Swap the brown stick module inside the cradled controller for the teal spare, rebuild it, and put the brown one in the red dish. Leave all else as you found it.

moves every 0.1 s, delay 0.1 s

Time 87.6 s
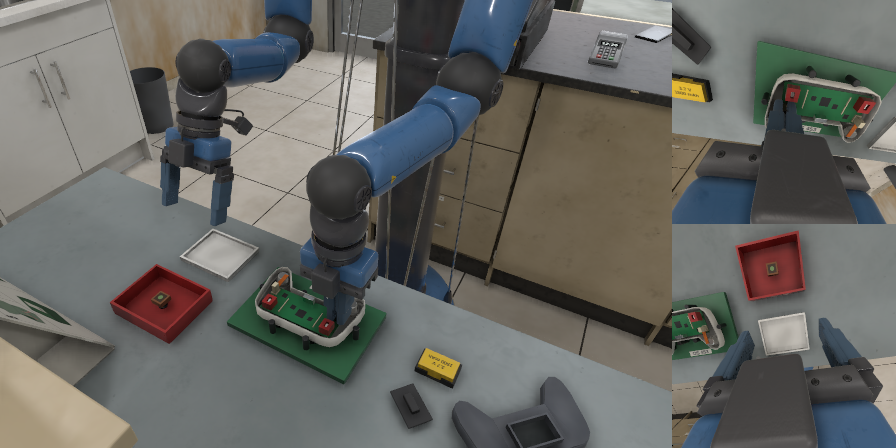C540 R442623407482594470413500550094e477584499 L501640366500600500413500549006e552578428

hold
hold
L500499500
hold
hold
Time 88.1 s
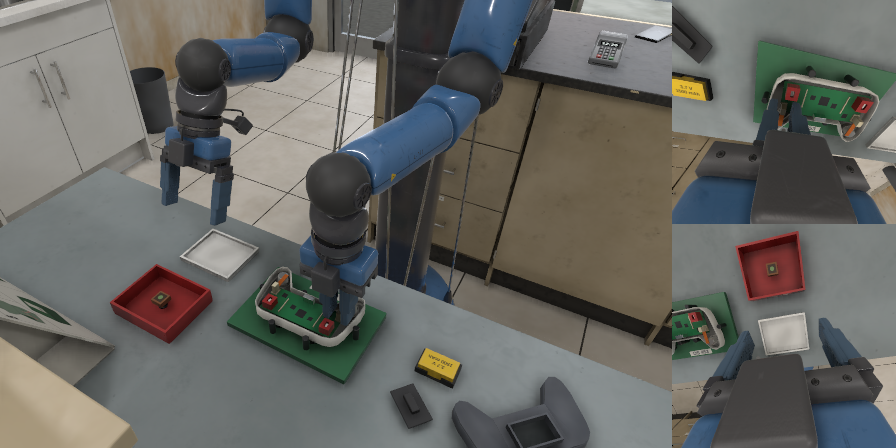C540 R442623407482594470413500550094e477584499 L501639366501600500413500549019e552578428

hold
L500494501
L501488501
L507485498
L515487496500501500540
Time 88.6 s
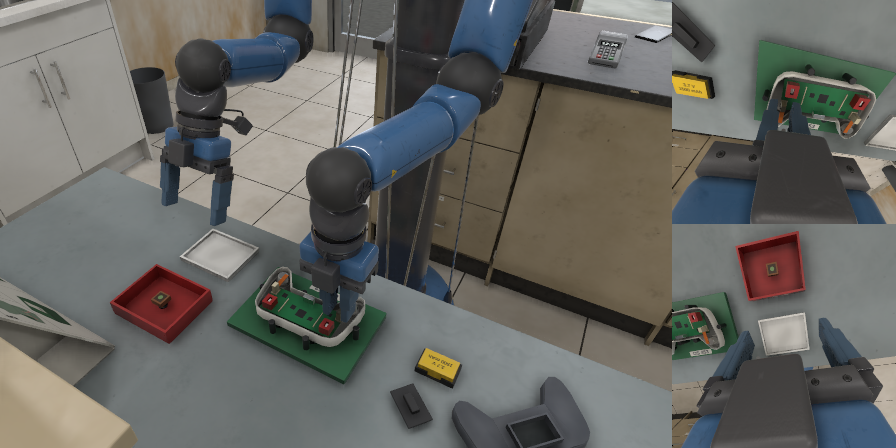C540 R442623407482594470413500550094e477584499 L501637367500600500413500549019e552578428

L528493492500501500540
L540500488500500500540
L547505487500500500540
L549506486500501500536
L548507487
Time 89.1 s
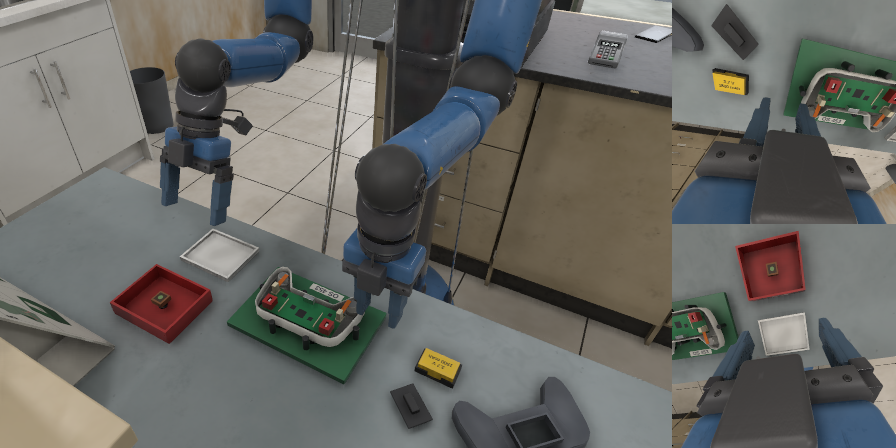C540 R442623407482594470413500550094e477584499 L518635361500600500413500549046e559580430

L544509488
L532515491
L520520495
L509517497
L503511499
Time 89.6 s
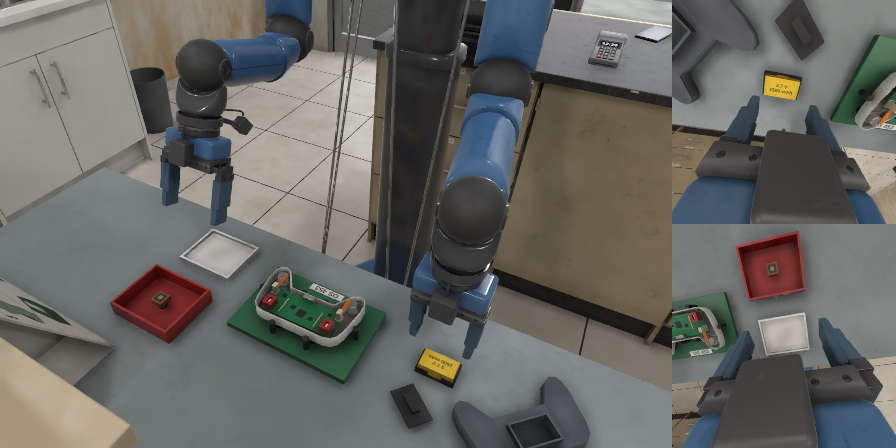C540 R442623407482594470413500550094e477584499 L539643355500600501413500550067e565581430

L500505500
hold
hold
hold
hold
L500507499
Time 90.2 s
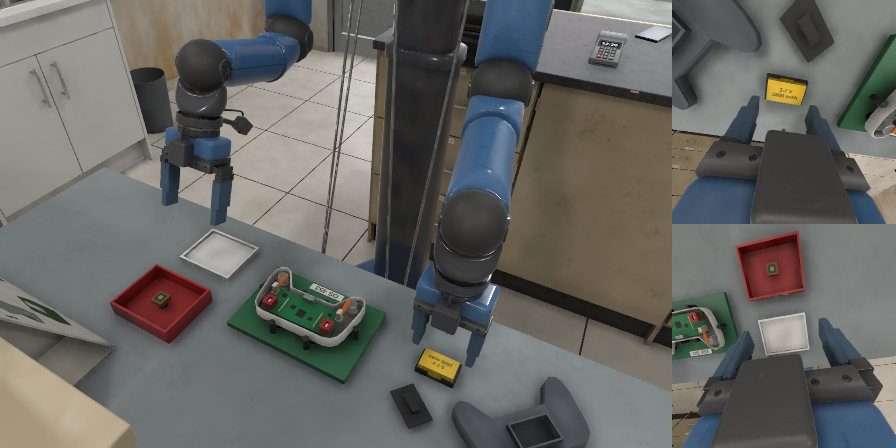C540 R442623407482594470413500550094e477584499 L539645355500600500413500550067e565581430

L499513498
L499514499
L500511500
L500506500
hold
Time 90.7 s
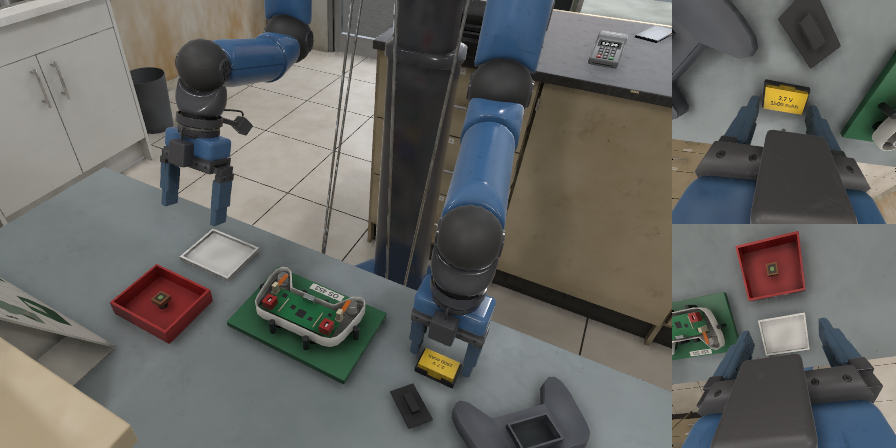C540 R442623407482594470413500550094e477584499 L539651355500600500413500550067e565580429

hold
L501500500500500500460
L501500500500500500460
L500500500500500500460
hold
hold
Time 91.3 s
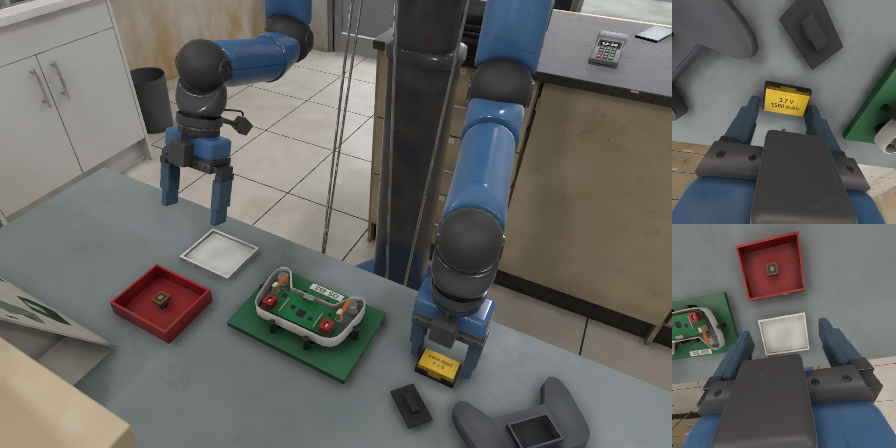C540 R442623407482594470413500550094e477584499 L539651355500600500413500550067e565580429

L500499500500500500460
L500499500500500500490
L500500500500500500490
L500500500500500500490
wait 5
L500493501
L500485501
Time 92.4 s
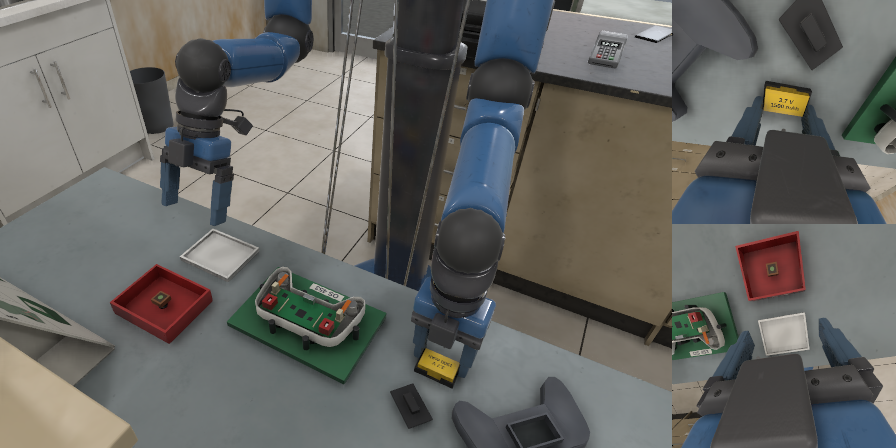C540 R442623407482594470413500550094e477584499 L539651355500600500413500550057e565580429

L500475500
L499467500
L495468502
L488474505500500500500
L474482509
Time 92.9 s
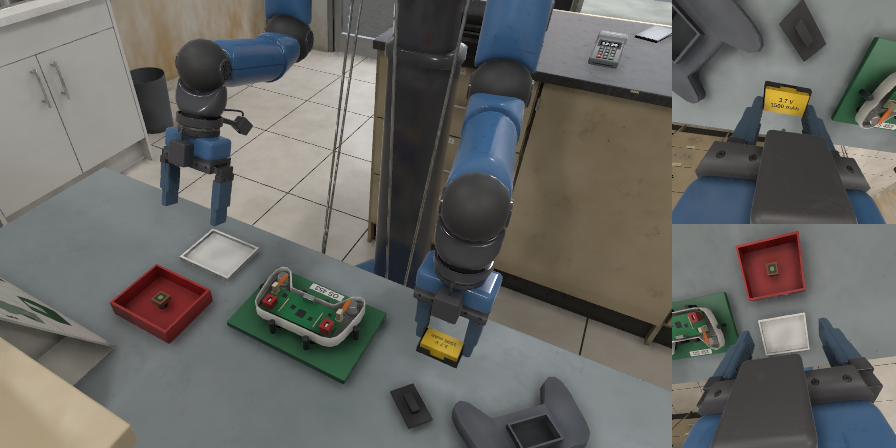C540 R442623407482594470413500550094e477584499 L538637355500600500413500550057e565581430

L461490514
L454496516
L451500517
L450501518
L450501517500499501500
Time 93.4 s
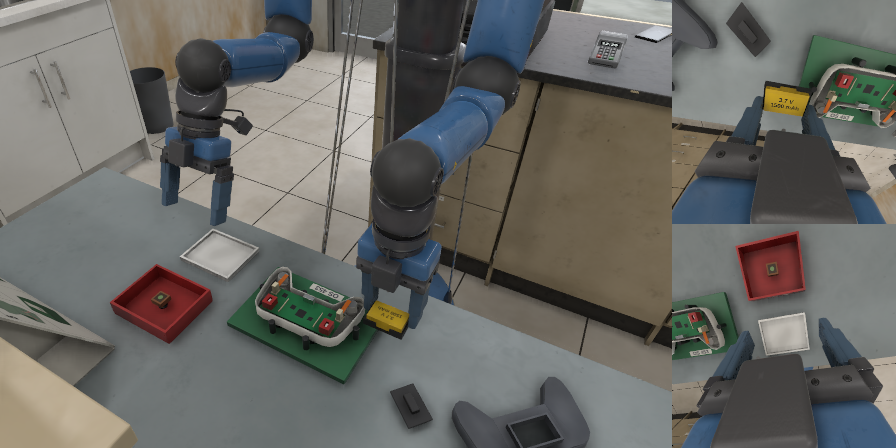C540 R442623407482594470413500550094e477584499 L514633364501600500413501550057e557579430

L452501517
L456501516
L464503513501500500500
L473505509
L485508505
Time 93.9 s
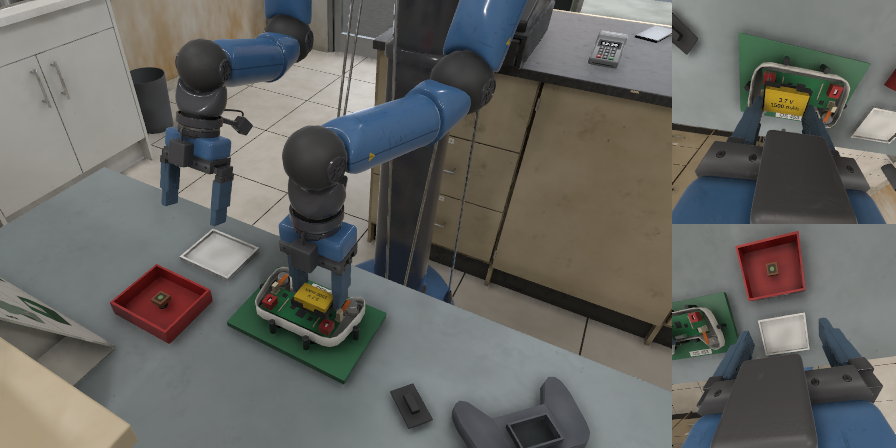C540 R442623407482594470413500550094e477584499 L491634372501600501413501549057e547576428

L495509502
L499505501
hold
L500499500
hold
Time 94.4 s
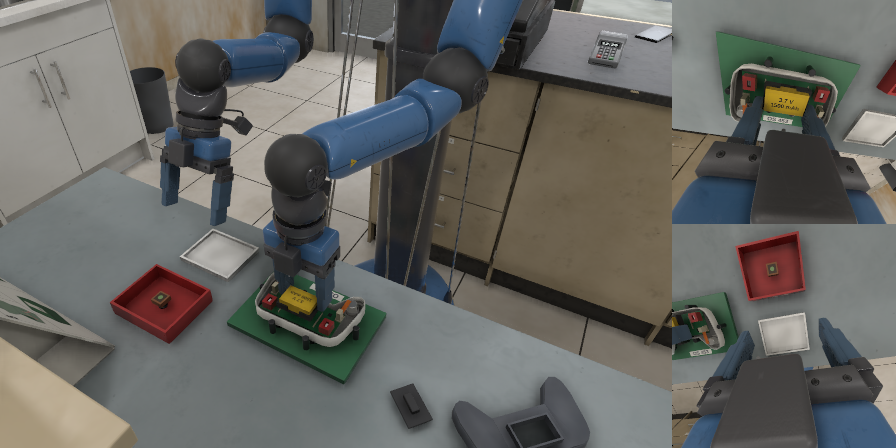C540 R442623407482594470413500550094e477584499 L489637373501600501413500549057e546576428

hold
hold
hold
L500503500501499503500
L499506500501499505500
L500507500501500504500
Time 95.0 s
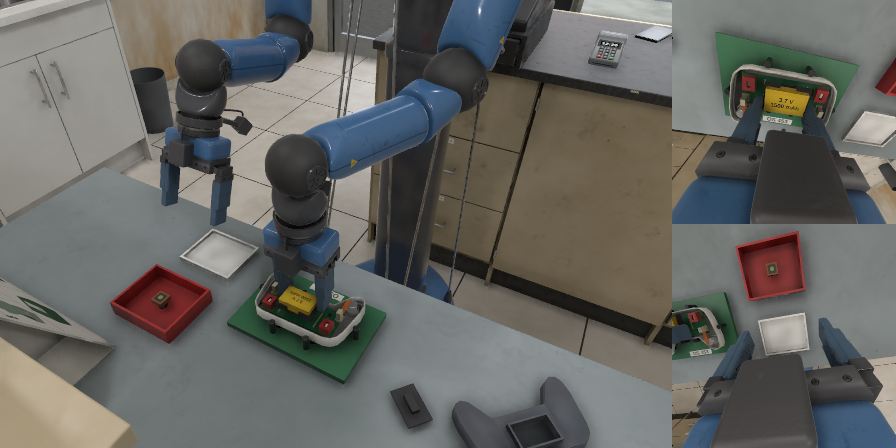C540 R442623407482594470413500550094e477584499 L488637373499600501413498549057e546576428

L500506501501500503500
L500504501
L501502500
L501500499
L502499499
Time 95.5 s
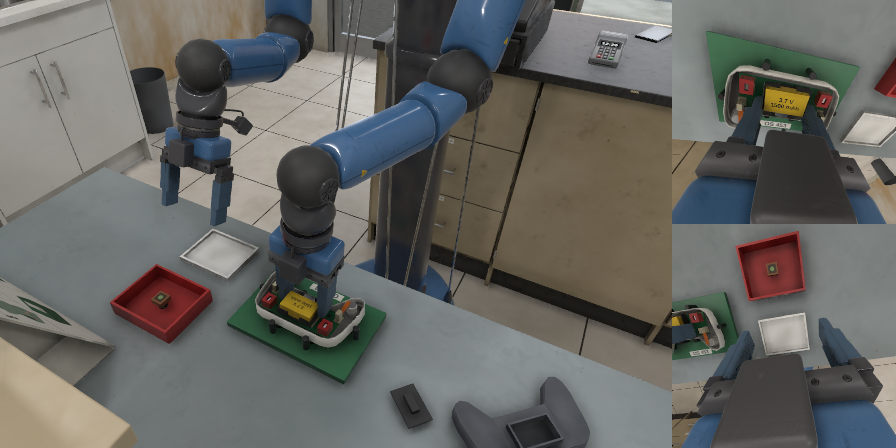C540 R442623407482594470413500550094e477584499 L488640373494600503413494548057e548577428

L502500499500500499500
L501501500499500498500
L500501500499500497500
L500502500499500497500
L500504500
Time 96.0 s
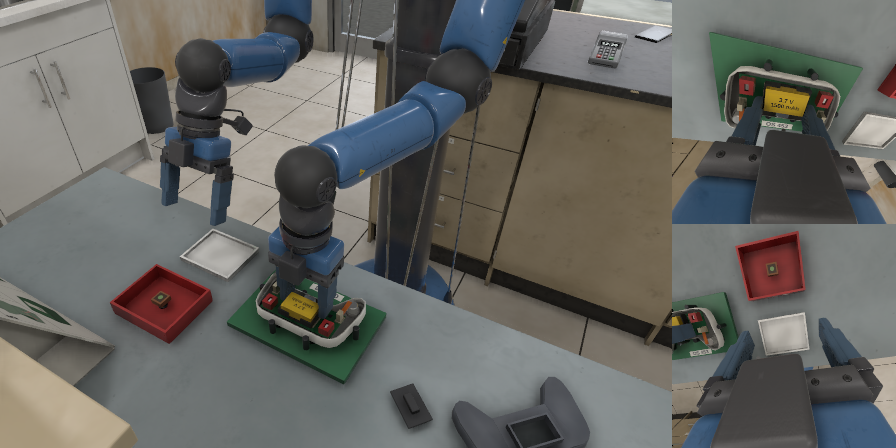C540 R442623407482594470413500550094e477584499 L489640373497600502413497548057e547576428

L500506501499500499500
L500508501
L500511501
L500513501501500499500
L500515501
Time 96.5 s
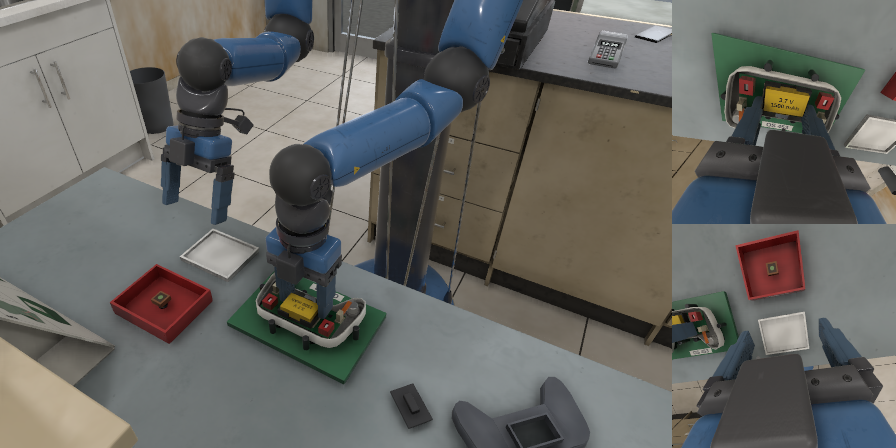C540 R442623407482594470413500550094e477584499 L489641373499600499412499548057e546576428

hold
hold
R498501497501500499500
hold
hold
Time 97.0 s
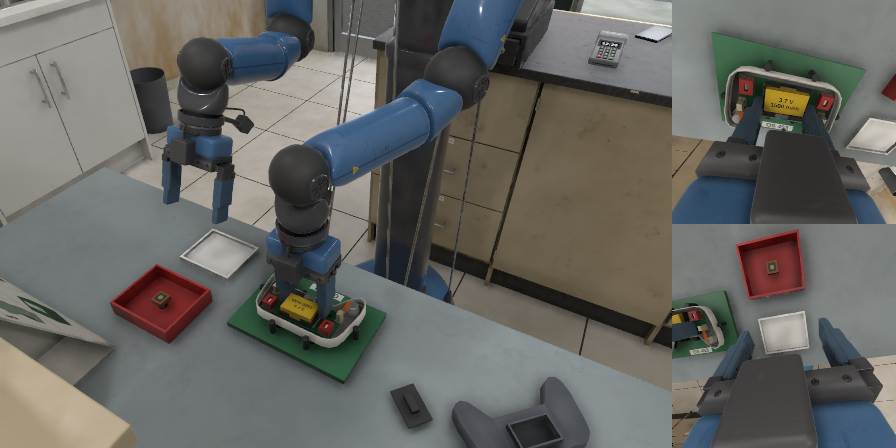C540 R442623407483594470413500550094e477584498 L489641373499600499412500548057e546576428

L500510501
L500506501
L500502501
L500499501501501500511
hold
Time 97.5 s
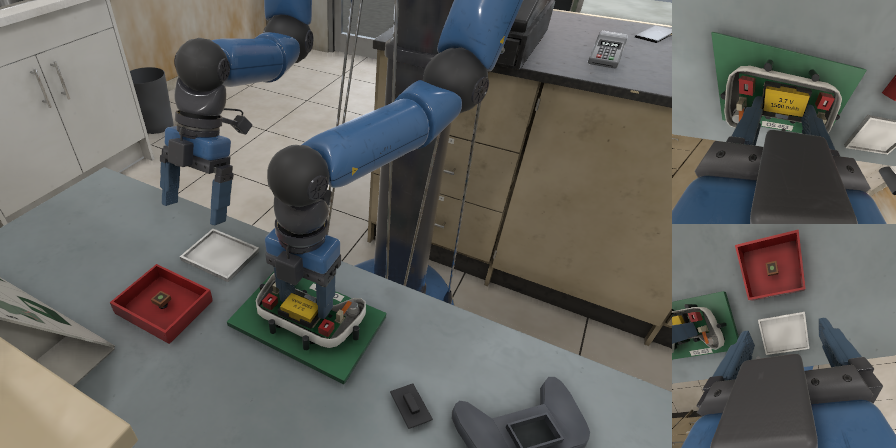C540 R441623407483594471413500550094e477584498 L489641373500600500412500548057e546576428

hold
hold
L500499500
hold
hold
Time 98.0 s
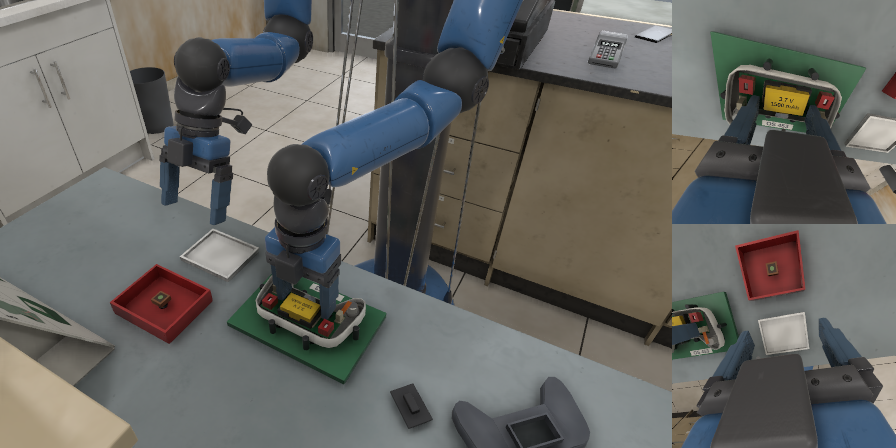C540 R442623407483594470413500550094e477584498 L489641373500600500413500549068e546576428

hold
hold
hold
L500493500
L501487500
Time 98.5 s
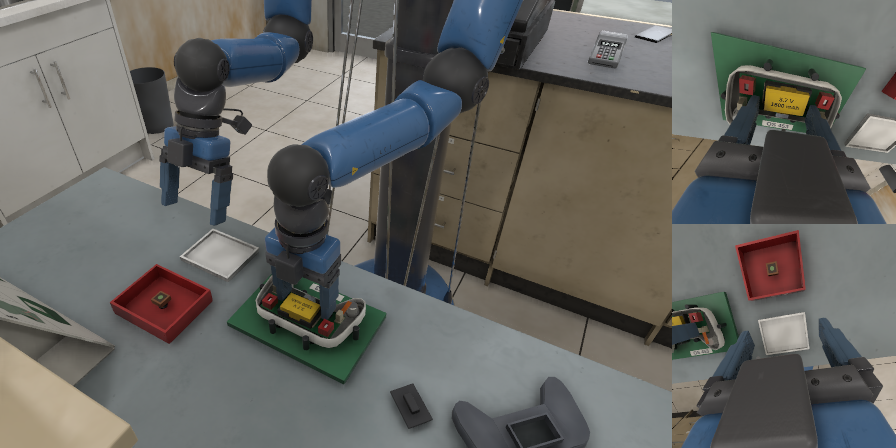C540 R442623407483594470413500550094e477584498 L489640373500600500413500549068e546576428

L505484497499501501500
L513484492498504502512
L525490484497507503500
L535497478496510505500
R501500500 L542501474495512506500
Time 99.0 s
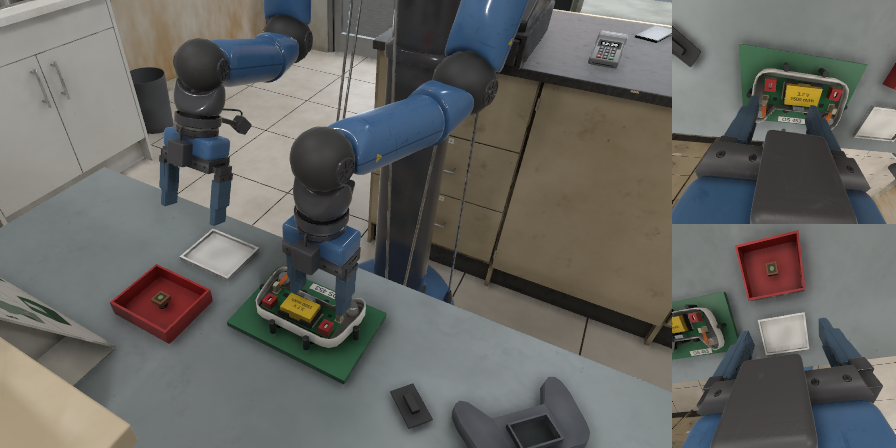C540 R441623407483594470413500550094e477584498 L499633366494600496418497557077e553579430

L544502472495513506500
L544503472495514506500
L544504473494514507500
L544503473494513507500
L544502473494513506500
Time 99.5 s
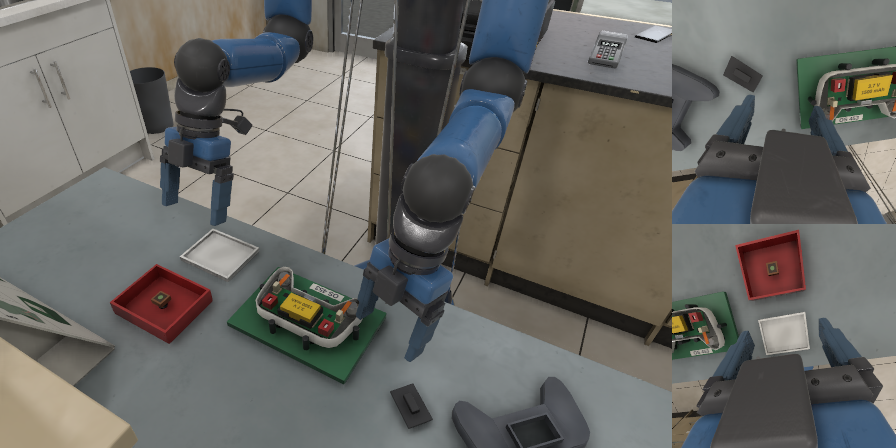C540 R442623407483594470413500550094e477584498 L520635352481598491434494575080e562581431

L544502472494513506500
L544503472494513506500
L544503473494514506500
L543502473494514506500
L542502474495513506500
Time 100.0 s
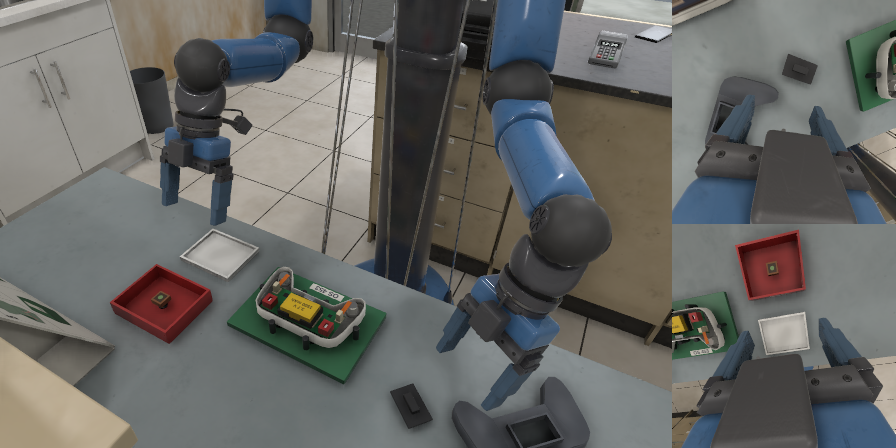C540 R442623407483594470413500550094e477584498 L546636335464592487458496591080e572579423

L540502476495512505500
L534502481496510504500
L526503485497507503500
L515506491498504502500
L506507497498502501500
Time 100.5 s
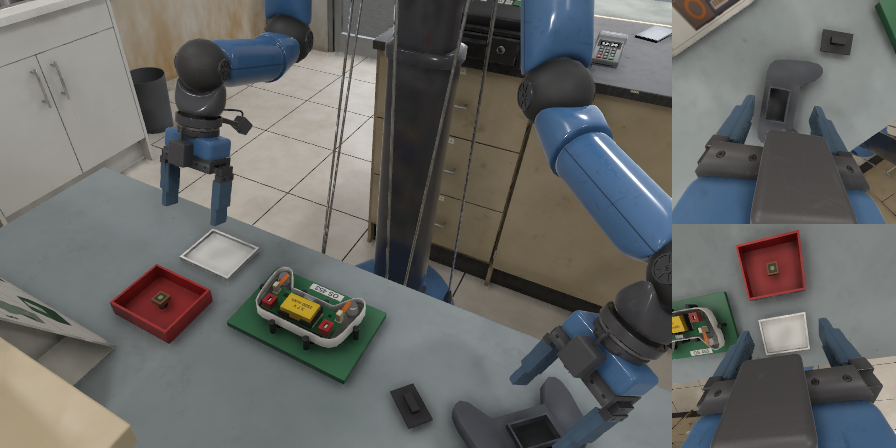C540 R442623407483594470413500550094e477584498 L562638325455589488473499596080e578574412

L501505500
hold
hold
hold
hold
L500504500
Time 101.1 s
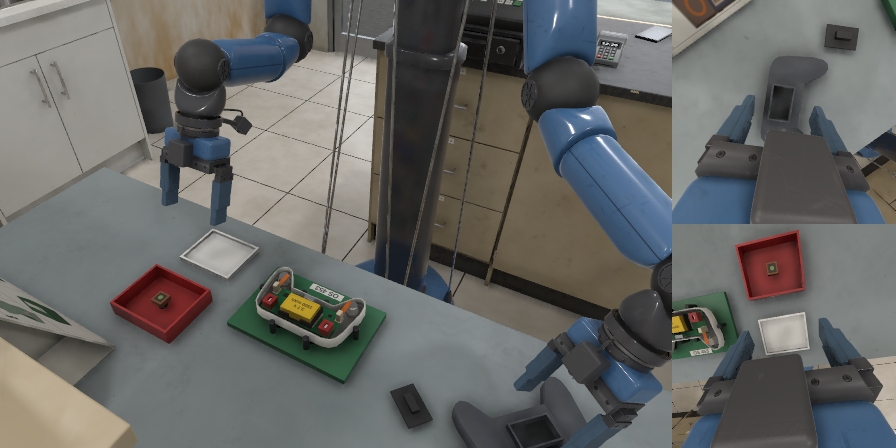C540 R442623407483594470413500550094e477584498 L563640325454588488474500597080e579573410

L500510500
L499516501
L499519501
L500515500
L500509499
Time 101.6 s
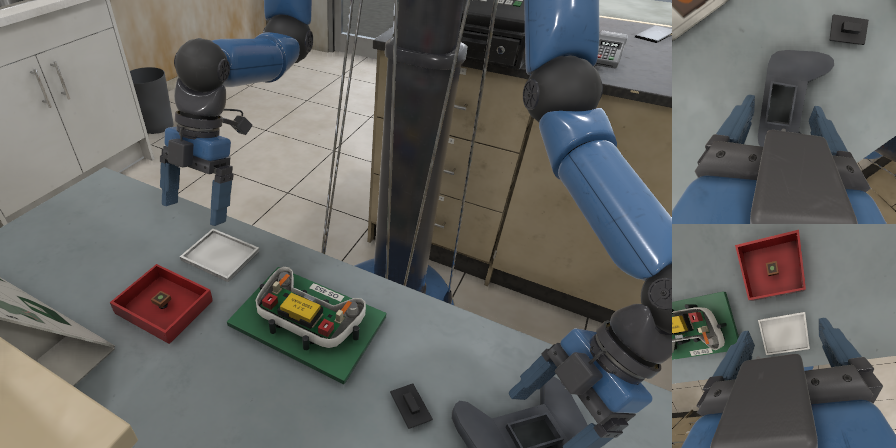C540 R442623407483594470413500550094e477584498 L562647325454588488474500597080e579571408

hold
L500501501
L500499501500500500460
L500499501500500500460
L500500500500500500460
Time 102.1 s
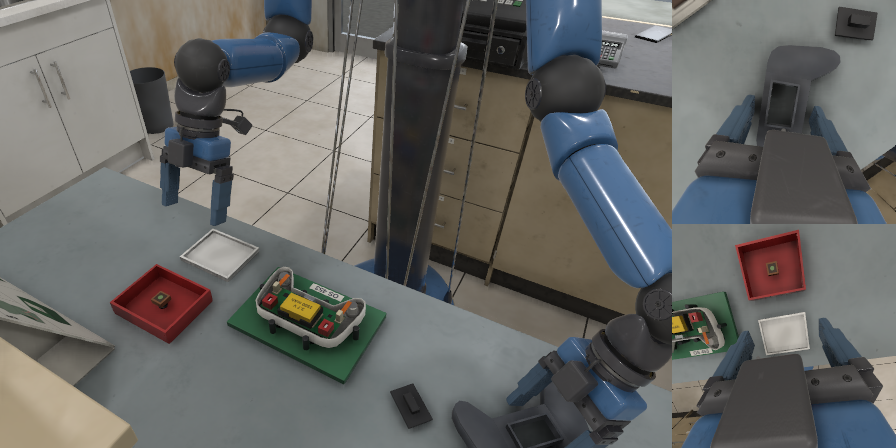C540 R442623407483594470413500550094e477584498 L562649325454588488474500597080e579571408

hold
L501499500500500500460
L501499500500500500490
L500500500500500500490
L499500500500500500490
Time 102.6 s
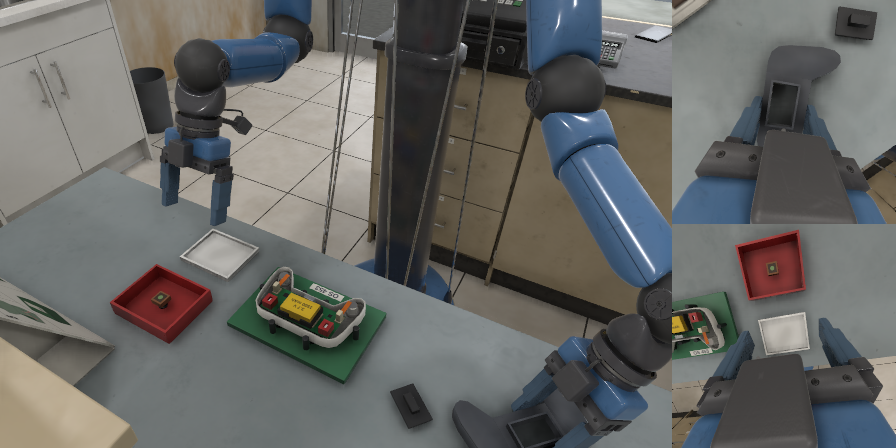C540 R442623407483594470413500550094e477584498 L563649325454588488474500597059e580571408

hold
L500499500
hold
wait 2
L500494500
L500486501
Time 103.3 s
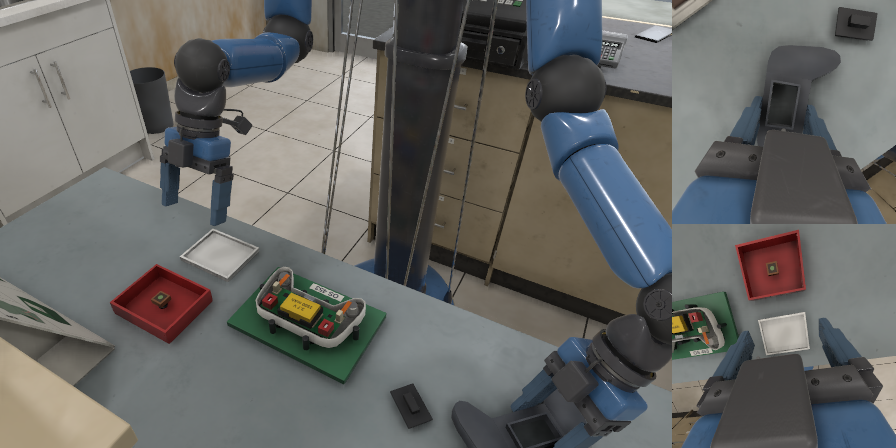C540 R442623407483594470413500550094e477584498 L562648325454588488474500597059e579571408

L500475501
L500467500
L497467502500501500500
L491472506500502500500
L478480512501506500500
